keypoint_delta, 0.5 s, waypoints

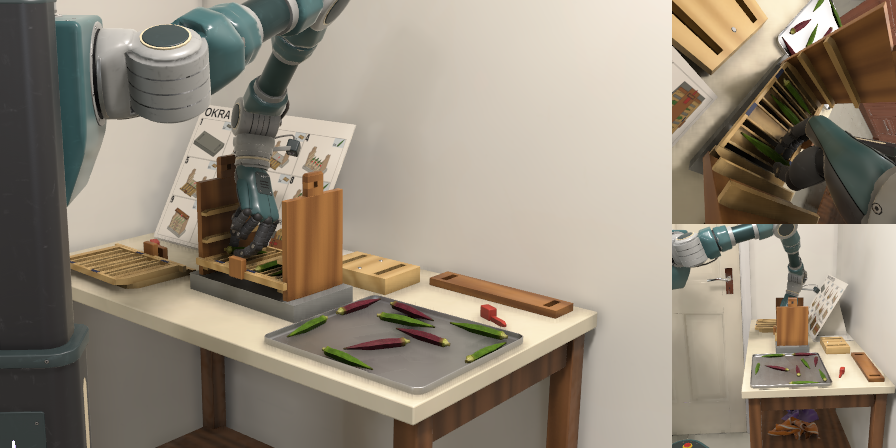R -166 480 1707, -50 86 9, 57 41 -71, 11, tips 15 34 124, 23 60 125, 6 60 125, -10 42 57, -22 41 52. Base. Camera 1342, 0 25 97, 100 0 0

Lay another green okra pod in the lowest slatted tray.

R500500500496496505503502496t500497500i500503501m500503500r500500500l501499500 B500500500
